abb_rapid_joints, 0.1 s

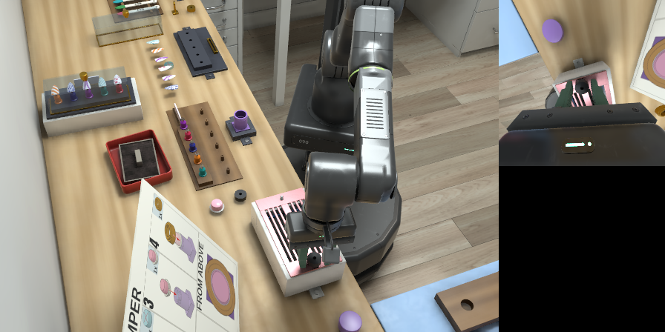R joints -8 46 55 0 79 167, 683 20 82, 0 0 -100, 36 -93 0, 34. Torso joints 307. Camera 1238 26 932, -65 -15 -74, -24 97 1
MoveAbsJ [-7.8,45.8,55.0,-0.1,78.9,166.5], vmax, fine, tool0;
g_MoveTo 34.2;
Set_torso [306.5];

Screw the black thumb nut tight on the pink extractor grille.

MoveAbsJ [-7.8,45.8,55.0,-0.1,79.0,156.5], vmax, fine, tool0;
g_MoveTo 40.2;
